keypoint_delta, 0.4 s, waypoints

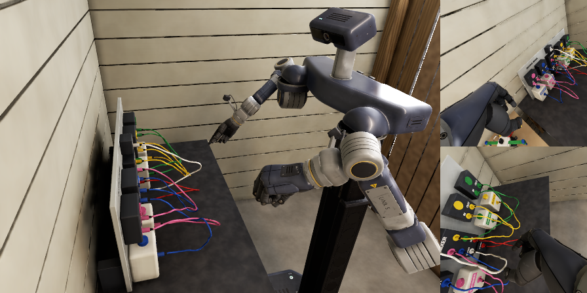R -22 693 1225, -63 53 -56, -22 57 79, 25, tips 15 19 125, 15 74 126, 6 44 74, -10 41 65, -21 39 59. L 119 463 553, -17 96 21, 96 22 -20, 12, tips 15 -28 124, 16 -66 125, 6 -44 75, -10 -40 66, -21 -39 59. Base. Camera 1014, 1 51 86, 100 -2 0

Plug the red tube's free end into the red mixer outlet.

done
